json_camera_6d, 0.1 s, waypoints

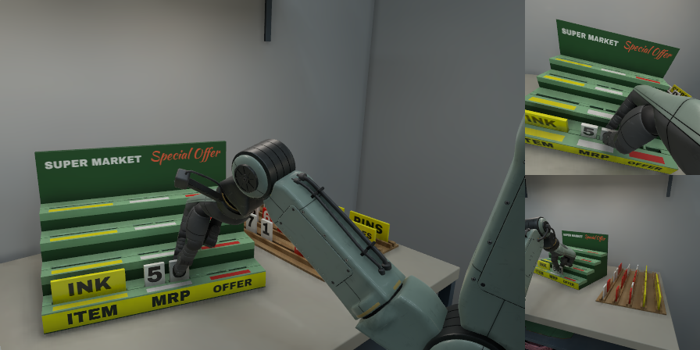R -143 148 738, -42 88 20, -24 -32 92, 0, tips 20 40 149, 23 61 150, 8 54 76, -13 52 67. Base. Camera 416, 3 -96 -27
{"arm": {"position": [-0.143, 0.148, 0.738], "rotation": [-0.872, -0.341, -0.351, -0.242, -0.321, 0.916], "gripper": 0.000, "thumb": [0.020, 0.040, 0.149], "index": [0.023, 0.061, 0.150], "middle": [0.008, 0.054, 0.076], "ring": [-0.013, 0.052, 0.067]}, "base": [0.000, 0.000, 0.000]}

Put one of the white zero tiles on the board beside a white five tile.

{"arm": {"position": [-0.143, 0.149, 0.738], "rotation": [-0.863, -0.344, -0.369, -0.240, -0.364, 0.900], "gripper": 0.000, "thumb": [0.020, 0.040, 0.149], "index": [0.023, 0.061, 0.150], "middle": [0.008, 0.053, 0.077], "ring": [-0.013, 0.052, 0.067]}, "base": [0.000, 0.000, 0.000]}
